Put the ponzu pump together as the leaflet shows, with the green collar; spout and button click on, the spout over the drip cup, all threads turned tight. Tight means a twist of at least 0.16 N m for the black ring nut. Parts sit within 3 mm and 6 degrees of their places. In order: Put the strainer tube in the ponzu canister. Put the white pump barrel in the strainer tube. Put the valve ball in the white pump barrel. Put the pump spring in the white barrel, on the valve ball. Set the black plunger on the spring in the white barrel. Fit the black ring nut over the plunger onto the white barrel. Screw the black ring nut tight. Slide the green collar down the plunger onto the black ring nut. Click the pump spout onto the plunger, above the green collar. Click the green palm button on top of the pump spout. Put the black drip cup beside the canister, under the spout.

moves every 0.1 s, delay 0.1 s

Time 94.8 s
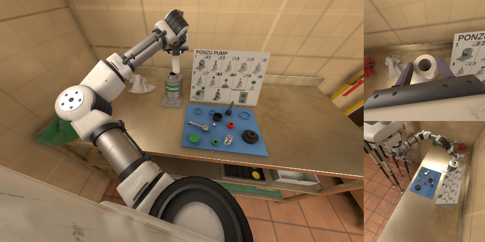C550 R490559420493560579600500509057e441553306 E516550

R495514506
R498509502
hold
hold
hold
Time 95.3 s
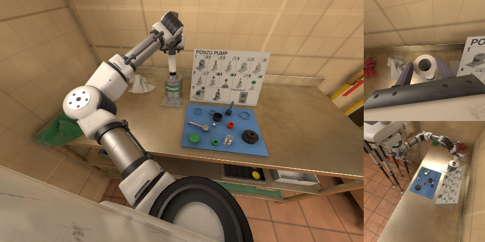C550 R487562424491560579599500511057e442555308 E516550

R501506499
R502511498
R501512499501500500500e497503498
R500512500
R500518500
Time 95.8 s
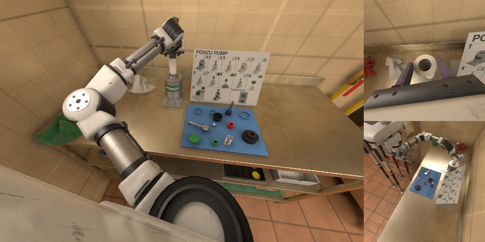C550 R487566424491560580599500511057e441556307 E516550

R501526499
R500532500
R500533500
R501532500
R500526499
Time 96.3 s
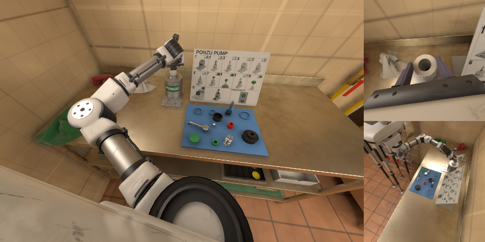C550 R487581424491560580599500511057e439564307 E516550

R500519499e498507499
R500515500
R500508500
hold
hold
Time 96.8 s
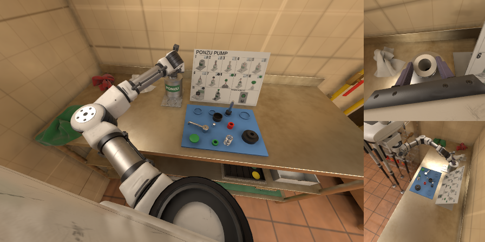C550 R487590424491560580599500511057e438568306 E516550

hold
R500500500500500500513
hold
hold
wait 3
R502496495499501500500
